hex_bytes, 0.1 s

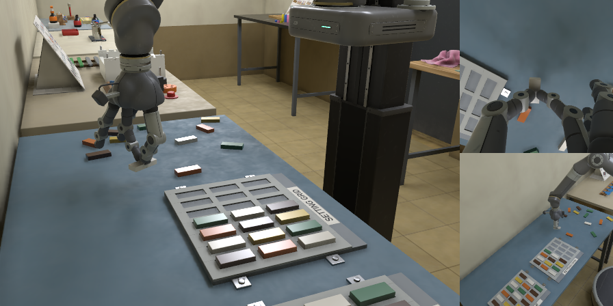R -188 343 875, -2 100 3, -76 -4 65, 1, tips 0 -14 176, 30 107 170, 0 10 179, -30 106 170. Base. Camera 419, 0 37 93, 100 0 0

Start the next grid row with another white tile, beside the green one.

80C6ED7CA7F17EE8A7FFF8008008008007E180C8008008008007E280B800800800
